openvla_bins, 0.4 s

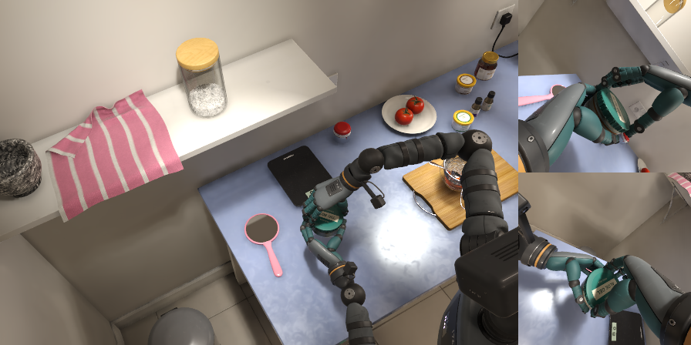R 189 123 1276, 7 59 81, -97 24 -8, 84, tips 12 0 126, 22 98 126, 4 100 125, -13 96 121, -28 94 107. L 189 133 1309, 27 -79 55, 96 17 -22, 80, tips 14 -2 125, 21 -97 126, 4 -95 126, -12 -94 122, -27 -95 107. Camera 1351, -7 -59 -81

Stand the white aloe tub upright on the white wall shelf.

126 129 128 133 166 181 182 128 128 128 128 128 128 128 128 128 128 128 128 128 128 128 128 128 128 128 128 128 172 128 128 128 128 128 128 128 128 128 128 128 128 128 128 128
